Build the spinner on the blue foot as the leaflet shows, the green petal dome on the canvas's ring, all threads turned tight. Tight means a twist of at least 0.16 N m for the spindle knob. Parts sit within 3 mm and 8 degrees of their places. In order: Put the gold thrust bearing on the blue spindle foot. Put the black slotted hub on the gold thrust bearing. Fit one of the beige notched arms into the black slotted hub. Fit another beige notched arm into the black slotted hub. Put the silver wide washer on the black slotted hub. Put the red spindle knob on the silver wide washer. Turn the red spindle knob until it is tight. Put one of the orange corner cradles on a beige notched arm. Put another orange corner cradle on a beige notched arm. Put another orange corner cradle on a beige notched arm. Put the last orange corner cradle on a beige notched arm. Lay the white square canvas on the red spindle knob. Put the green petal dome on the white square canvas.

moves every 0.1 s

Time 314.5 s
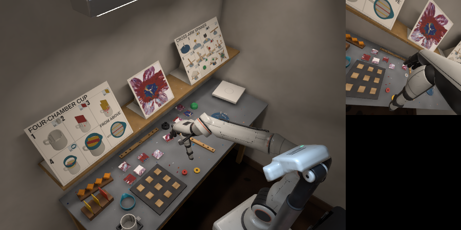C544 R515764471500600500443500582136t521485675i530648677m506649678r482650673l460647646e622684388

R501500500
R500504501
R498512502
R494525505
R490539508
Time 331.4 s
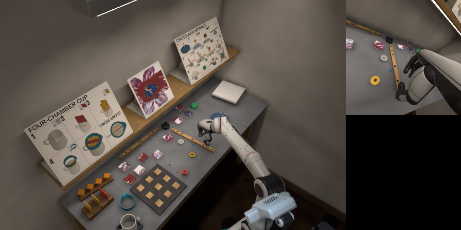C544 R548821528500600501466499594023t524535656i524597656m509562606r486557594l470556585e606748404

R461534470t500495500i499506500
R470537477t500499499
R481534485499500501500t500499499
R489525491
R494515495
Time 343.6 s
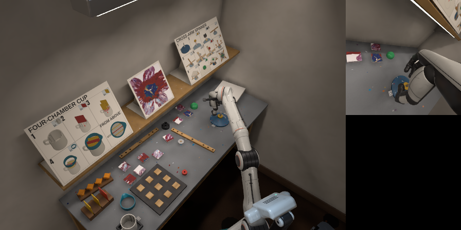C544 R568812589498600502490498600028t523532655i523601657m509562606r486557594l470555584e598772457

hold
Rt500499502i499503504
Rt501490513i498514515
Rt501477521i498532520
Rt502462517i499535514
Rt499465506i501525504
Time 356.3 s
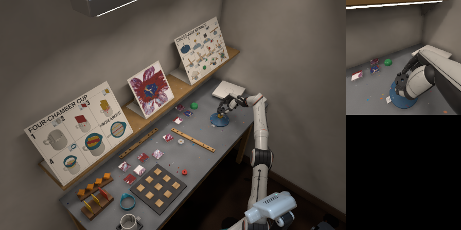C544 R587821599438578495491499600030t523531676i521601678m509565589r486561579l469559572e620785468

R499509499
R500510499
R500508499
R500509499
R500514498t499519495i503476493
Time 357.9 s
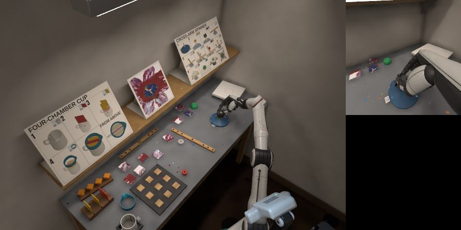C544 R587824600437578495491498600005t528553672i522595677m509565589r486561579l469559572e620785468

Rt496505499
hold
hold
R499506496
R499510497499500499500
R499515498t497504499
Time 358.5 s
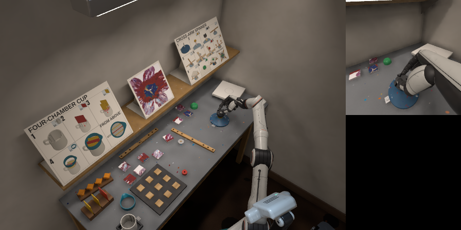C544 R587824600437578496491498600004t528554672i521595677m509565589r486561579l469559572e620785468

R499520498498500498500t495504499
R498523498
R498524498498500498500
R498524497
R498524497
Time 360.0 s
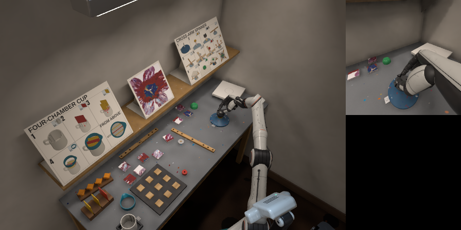C544 R587824601439579495492500600004t529553672i522593677m509565589r486561579l469559572e619786469

R499506496
R499508496
R499512497499500499500
R499517497
R498522498499500498500
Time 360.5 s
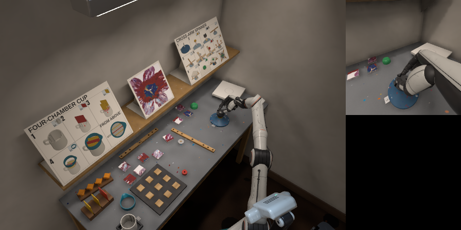C544 R587825600439579495492500600003t531554672i521594677m509565589r486561579l469559572e619785468

R498524498
R497527498498500498500
hold
hold
hold
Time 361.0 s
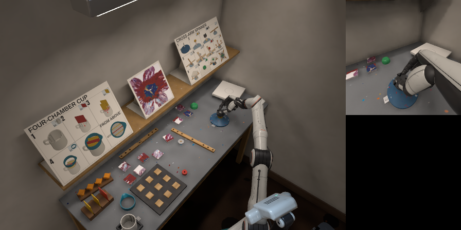C544 R587826601439579496493500600003t534555671i522594677m509565589r486561579l469559572e619785468

R497520498t495502500i502488497
R497515498t499500500i500499500
R498509498t500499500i500501500
R498503499t498497501
R498498499t497495502i500500499
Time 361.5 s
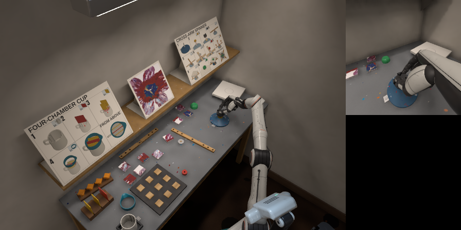C544 R587826600440580494493501600004t536555670i522598677m509565589r486561579l469559572e619786469

R498496499i500501500
Rt494480504i500509500m500498506r500498505l501498505
Rt490468505i500516501m500497510l500498504
R500498498t487459505m500497511r500498510l501498508
Rt486456504m500500509r500498507l501499505
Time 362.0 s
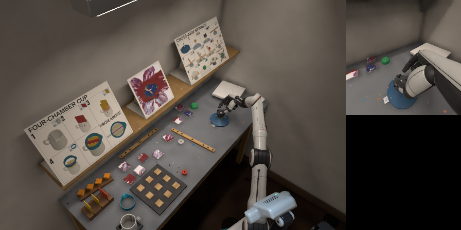C544 R587824601440580494493502600034t526531675i522612678m509561599r486559586l469557577e619786469

Rt491474500m500501506r500500505l501500503
Rt500502500r500500503l500500502
R500498499t503511501m500500502r500500503l500500502
Rt503511501l500500502
Rr500499502l501500502
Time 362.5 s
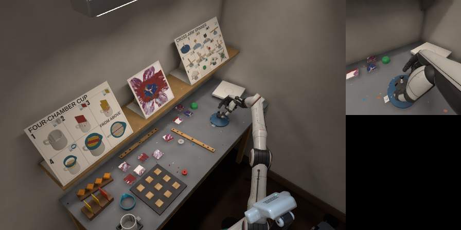C544 R587825600441580494493502600049t521517677i522613678m509562605r486558593l469556582e619786469

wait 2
Rl500499501
R499498499
R499494499
R498488498
R492483495500500498500
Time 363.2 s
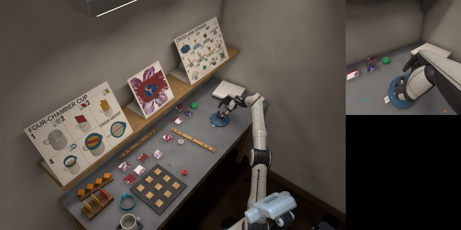C544 R587823600440580494493502600047t521519677i522613678m509562605r486557594l469555585e619786469

R482479491500499496500
R463478484501499492500
R450481479502499488500
R451484479502498488500
R465488484502499491500
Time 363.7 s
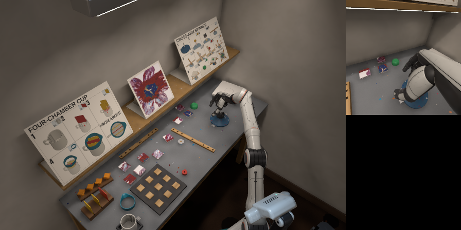C544 R570814593451587495491501600047t521519677i522614678m509562605r486557594l469555585e608775461

R482493491
R494497496500499499500
hold
hold
Rt500512500i504510500m499495499r500495499l502497499
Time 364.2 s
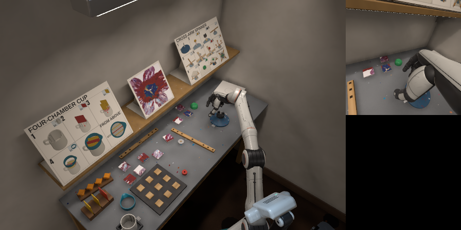C544 R564812590457590495490500600047t521519677i522614678m509562605r486557594l469555585e606773459

Rt497515501i504512500m499500505
Rt498523498i504512500m499502506r500495499l502497499
Rt501523497i505509500m499502506r500496499l502498500
Rt503523496i504507500m499502506r500497500l502498501
Rt504521495m500502506r500497501
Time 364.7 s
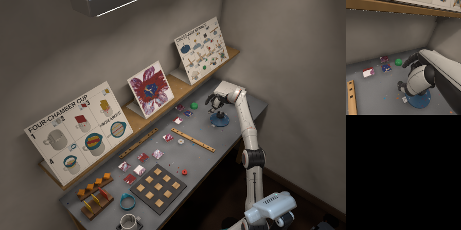C544 R564812590457590495490501600024t521551674i529631678m507562613r486549593l472550584e606773459

Rt504520494m500503506r500498502l501499502
Rt504519494m500503506r500498501l501499502
Rt503516494m500503506
Rt503515495m500503506
Rm500504506
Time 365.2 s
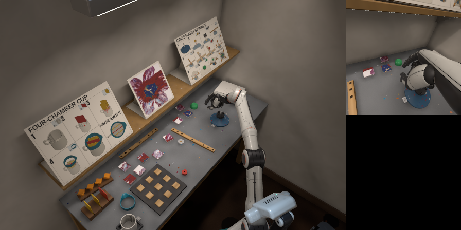C544 R564812590457590495490501600000t527580665i530632678m508567623r487547596l472549586e606773459

Rt501505498m500504506
R499499498m500504506
R494499496501499499500m500505506
R487499493502497499500m499505506
R474499488504494498500m500505506
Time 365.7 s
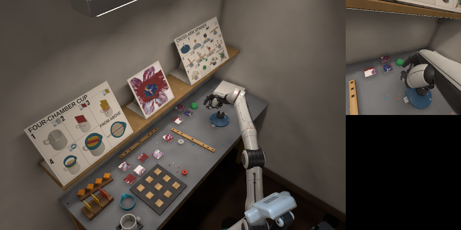C544 R562812590457590496489500599000t527585663i531632678m507573632r487547596l472549586e605772457

R463501483506491497500m500505506
R449501476507488496500m500506506
R441502472508486495500m500506506
R436502470510484495500m500506505
R437502471510484496500m500507505
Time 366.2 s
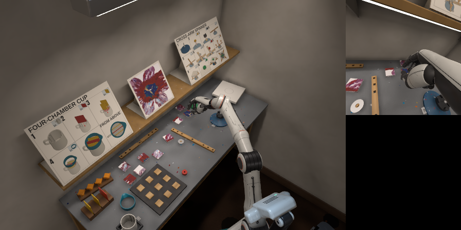C544 R534814577465594500465487593001t528585663i530633678m507583643r487547596l472549586e597765448

R436502470509484496500m500507505
R436503471509485496500m500507505
R436503471509484496500m500507505
R435505470509484496500m500508504
R434512469509485496500m500508504
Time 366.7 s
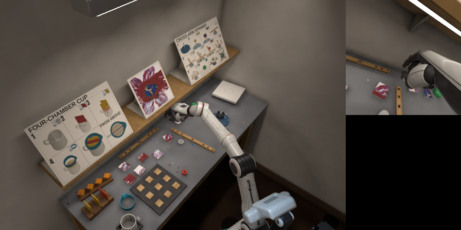C544 R498816561473596507437477574007t528585663i530633678m507595651r487547596l472549586e587764442

R436520470509485497500m499507504
R442529473508487498500m499505503
R451534478506490498500m500504503
R462534483504492499500m500503503
R473530487503495500500m500502503
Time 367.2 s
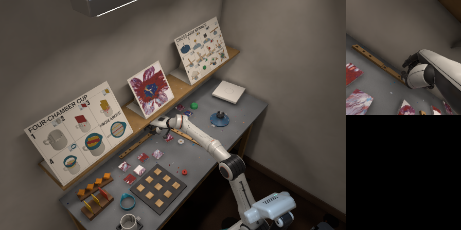C544 R471830548477596514422473556012t528585663i530633678m506603656r487547596l472549586e575768442

R485521493501497501500m500502503
R492512496m500502503
R497505499m500502503
R500501499501500501500m500502503
Rm500502503
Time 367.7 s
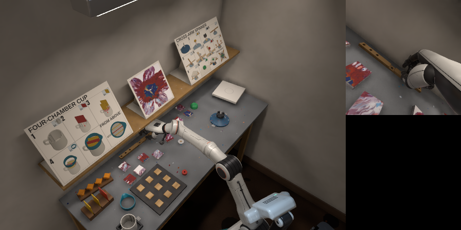C544 R464839545477596515420472552014t528585663i530633678m506607662r487547596l472549586e573770443

R501499500500500500500m500502503
Rm500502503
R501499500m500503503
hold
Rm500503502
R502499500m500503502
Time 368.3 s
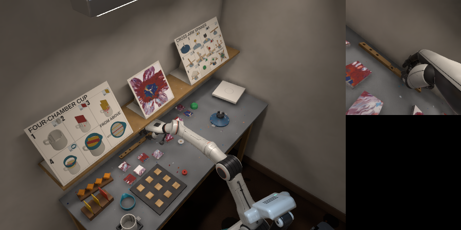C544 R464839545477596515419472552016t528585663i530633678m506612667r487547596l472549586e573770443

R503498501m500503502
Rm500502502
Rm500502502
Rm500502502
Rm500503502
R501501499m500503502
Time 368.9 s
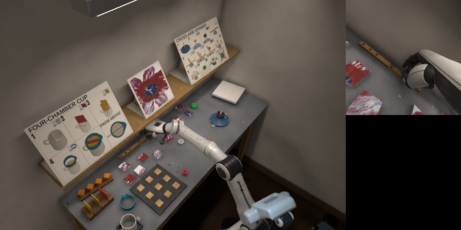C544 R465838546477596515420472552019t528585663i530633678m506617671r487547596l472549586e573770443

R500505499m500503502
R500509499m500503502
R500513500m500503502
R500513500m500503502
R500511500500499500500m500503502
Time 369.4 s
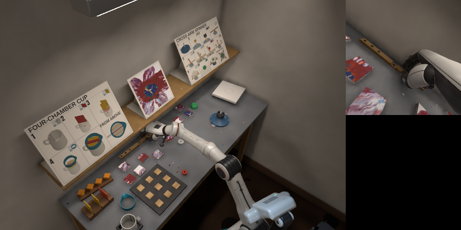C544 R464844546477596515420472553022t528585663i530633678m506623675r487547596l472549586e572771444

R501506500m500503502
Rm500502502
R501500499m500502502
Rm499503502
Rm499504501
R500500500499500500500t501505497i500488501m499491500
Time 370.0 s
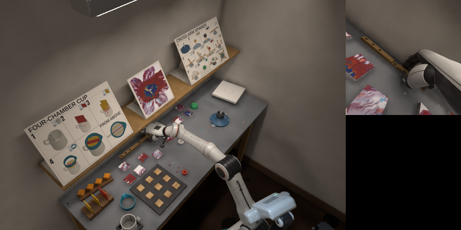C544 R464846546476596515419472552024t528585663i530633678m505628679r487547596l472549586e572771444

hold
Ri500489500
Rt501504496i500488500
R502502499t501505495
Rt501506495i501488500
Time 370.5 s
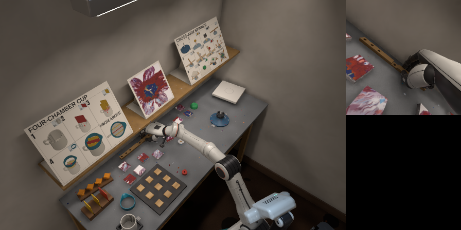C544 R464845546476596515419472552015t528586661i530623679m505622678r487547596l472549586e572771444

Rt502510493
Rt502513492
Rt503515490
hold
hold
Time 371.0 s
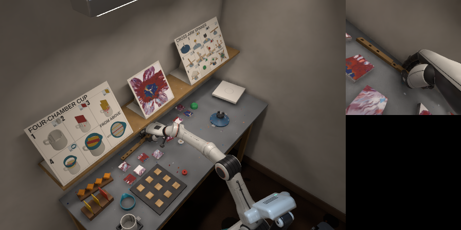C544 R464845546476596515419472552014t528588661i532624679m505623678r487547596l472549586e572771444

R501496499t500502499
R502490499t500503498
R504484499500501499500t501505497
R507481500t502510494m500495500
R512476502500502500500t503514490i500491500m500494500
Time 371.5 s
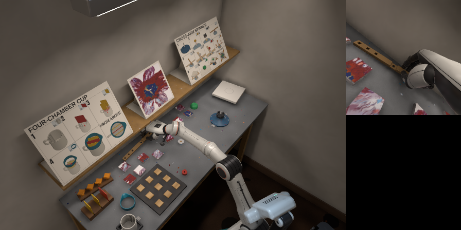C544 R465841545477596515419473552014t528585663i531620679m505620678r487547596l472549586e573770443

R520472505500504500500t504517487m500493500
R530463508500506500500
R539460511500508500500t501504497
R548463513500511500500t500506496
R556471515500514500500t500509494
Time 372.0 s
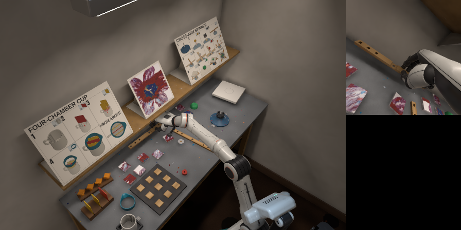C544 R483822551479596518427472563013t528584663i532620679m505619679r487547596l472549586e582762437

R562482516500516500500t501515490i500491500
R564492517500518499500t502519487i500491500
R566497518500519499500t503520485
R566498518500519499500
R567499518500519498500
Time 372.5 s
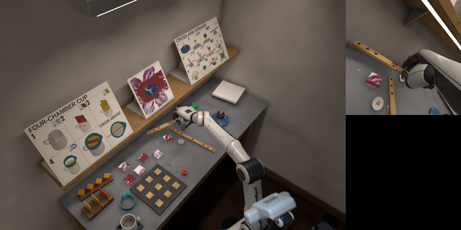C544 R518817561485596524453471583013t528587661i532622679m505622679r487547596l472549586e594755429

R566500518500519498500
R565500518500519498500
R565499518500519499500
R567500518500520499500
R570501519500520498500
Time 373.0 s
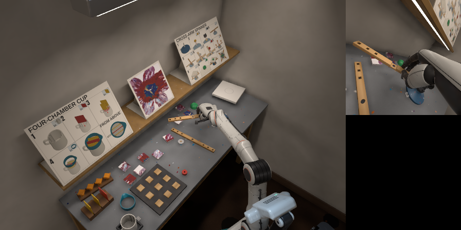C544 R554818572494596527485472595013t528588661i532622679m505622679r487547596l472549586e600753426

R572502520500520498500
R574504521500520498500
R567506520500517498500
R558507517501514498500
R540505511501509499500
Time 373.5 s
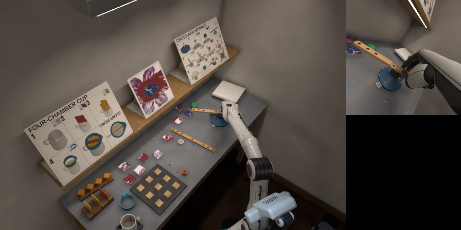C544 R588820582503596527514473595013t528588661i532622679m505622679r487547596l472549586e604755432

R522503505501505499500
R509501501
hold
hold
hold
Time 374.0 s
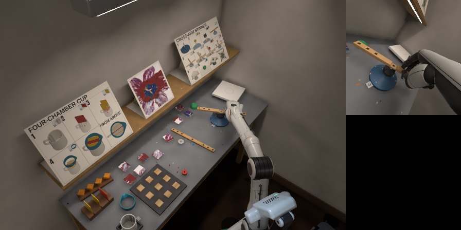C544 R596822585505596527520472594013t528588661i532622679m505622679r487547596l472549586e605756433

hold
hold
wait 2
R499499500498503502500
R499498502497506504500
R499497503497507505500
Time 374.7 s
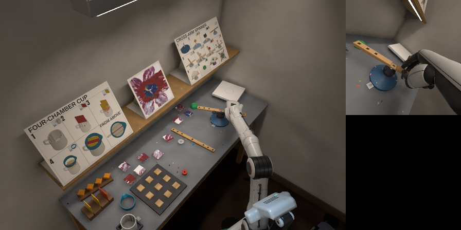C544 R596822585504597525525475594013t528588661i532622679m505622679r487547596l472549586e604756435

R499497503497507505500
R499498501498504503500
R500499500
hold
hold
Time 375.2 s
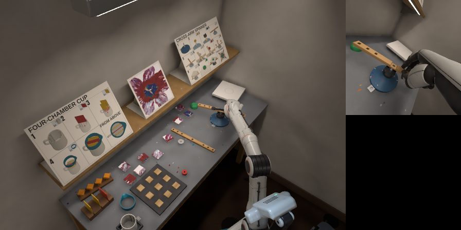C544 R595821586501598521532479593013t528588661i532622679m505622679r487547596l472549586e604758438

R501501499501500501500
R502504500
R502505500
R500506500
R500507499
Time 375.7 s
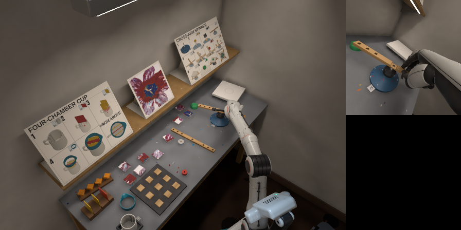C544 R596823587500598522532479592013t528588661i532622679m505622679r487547596l472549586e604758438

R500509498
R500507498
R500505499
R500506499
R500507499
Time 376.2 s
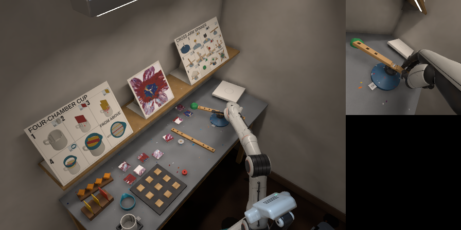C544 R596828586500598522532479592013t528588661i532622679m505622679r487547596l472549586e604758438

R500506499
R500504499
hold
hold
hold
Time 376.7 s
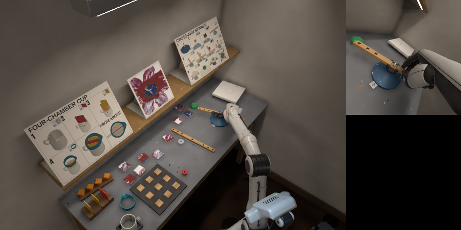C544 R596831586500598522532479592013t528588661i532622679m505622679r487547596l472549586e604758439

Rt498488508i500507500m500512500
Rt497481511i500510499
Rt497476513i500512499m500512500
Rt499492503i499508499m500506499
Rt501506497m501501499
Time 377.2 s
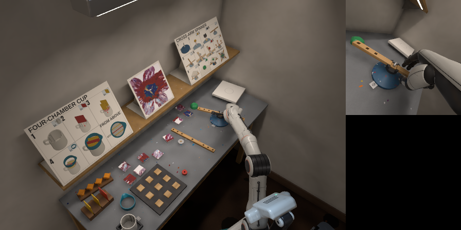C544 R596831586500598522532479592045t525568673i532634678m505635679r487547596l472549586e604758439

Rt501511494i498503500
Rt501508496
Rt501504498i499502500
hold
hold
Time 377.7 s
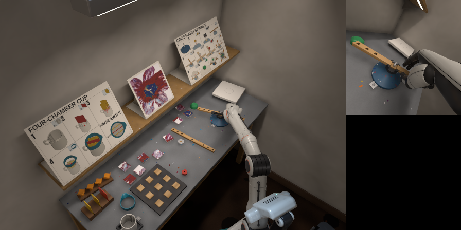C544 R596831586500598522532479592036t526579667i530638678m506635678r487547596l472549586e604758439

hold
R500499497
R499498496
R499495497
R500491497
R504486494
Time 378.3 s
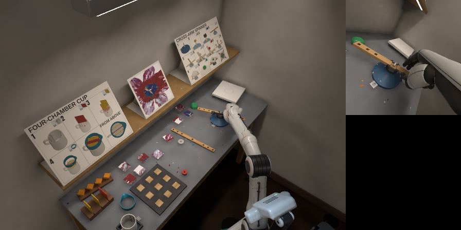C544 R595829585500598522532479592036t527579667i530638678m506635678r487547596l472549586e604758438

R508482489
R506482481499498500500
R497484475498497500500
R475479481497495499500
R454475491496493499500
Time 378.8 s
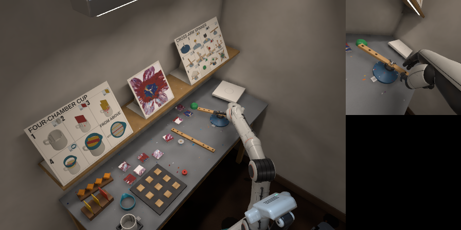C544 R593820576499598520528480594036t527579667i530638678m506635678r487547596l472549586e605754429

R453477497495493499500
R463483498496494500500
R481490499
hold
hold
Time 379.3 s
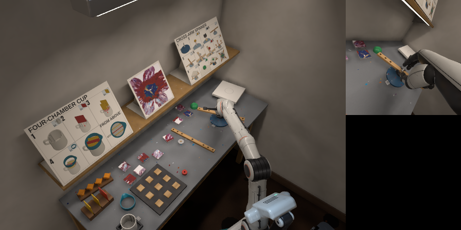C544 R577812575499599515520485597036t527579667i530638678m506635678r487547596l472549586e601755432

hold
R500499499
hold
Rt499498501m500498499
Rt497480509i497503500m500478495r500501500
Rt496448514i495507499m501444473r500503499l501501500
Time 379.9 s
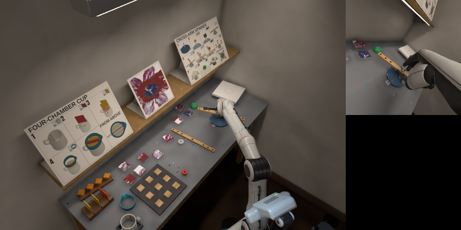C544 R577812575499599515520485597039t525574670i529640678m506628677r487547596l472549586e601755432

Rt497434510i493508498m502437448r500505499l500503499
Rt498434500i494506498m503459442r499508498l499504500
Rt499454495i497503499m502484464l499503502
Rt499475495r499504499l500502500
Rm500498491r500502500l500502500
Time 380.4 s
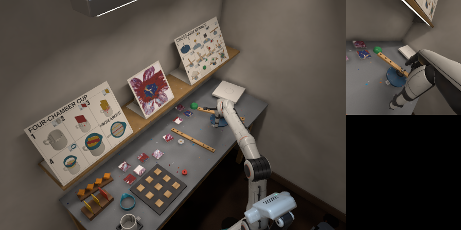C544 R577812575499599515520485597098t522486676i522648676m509562612r486556594l470554586e601755431

Rm500500493
Rr500501500l500501499
Rl500501499
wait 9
R497500496499501500500t500505501i500495501
R492502491499503500500t500512502i500487502
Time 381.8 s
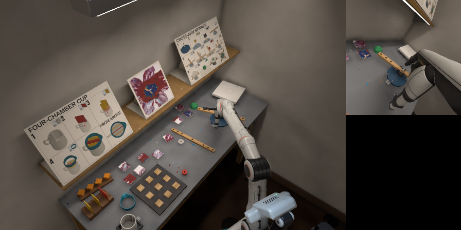C544 R576813574499599515521486597094t521488676i522644677m509562605r486557594l470555585e601755431

R483505483498507500500t500516501i500483501
R474509476496510500500t500513500i500486500
R464516467494513500500t500510500i500488500
R457524460493515501500t500511500i500487500
R457531459493515501500t500513500i500486500
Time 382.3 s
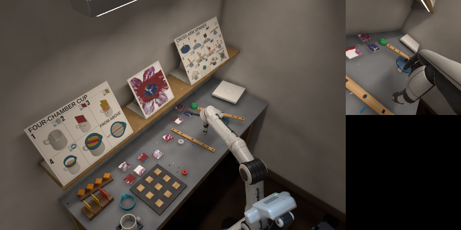C544 R559822558499600507543494590060t522510677i522619678m509562605r486557594l470555585e596754428

R459536461493513500500t500511500i500487493
R466536468495510500500t500509499i500488485
R475532475496507500500t500509493i502489481
R485522484t500510485i502491487
R492513491498501500500t500507485i501497494
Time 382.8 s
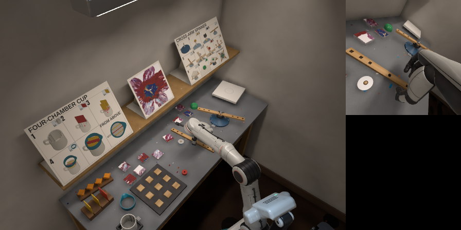C544 R545838544500600501555499583032t522527666i524599657m509562605r486557594l470555585e588756428

R498506496i500498499
Rt501505492
hold
Rt501504496
Rt501503499
